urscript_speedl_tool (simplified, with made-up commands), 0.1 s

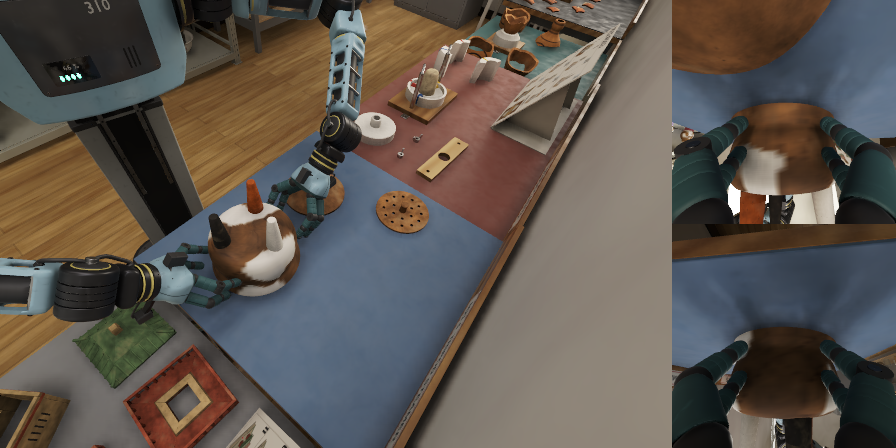R -190 586 294, 50 71 50, -72 2 69, 74, tips 19 -45 131, 19 45 131, -19 50 131, -19 -50 131. L -58 586 432, -47 70 -53, 73 -3 -68, 74, tips 19 45 131, 19 -45 131, -19 -50 131, -19 51 130. Camera 1436, 7 81 59, 100 -8 0

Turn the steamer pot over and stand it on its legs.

right: speedl(in_tool([-0.019, 0.002, -0.018, -0.16, -0.11, 0.16]), a=5)
right: rq_move(86)
right: set_thumb([0.000, 0.000, 0.000])
right: set_index([0.000, 0.000, 0.000])
right: set_middle([0.000, -0.010, 0.000])
right: set_ring([0.000, 0.000, 0.000])
left: speedl(in_tool([-0.020, -0.011, -0.018, 0.24, -0.02, -0.19]), a=5)
left: rq_move(85)
left: set_thumb([0.000, 0.000, 0.000])
left: set_index([0.000, 0.000, 0.000])
left: set_middle([0.000, 0.000, 0.000])
left: set_ring([0.000, -0.014, 0.002])
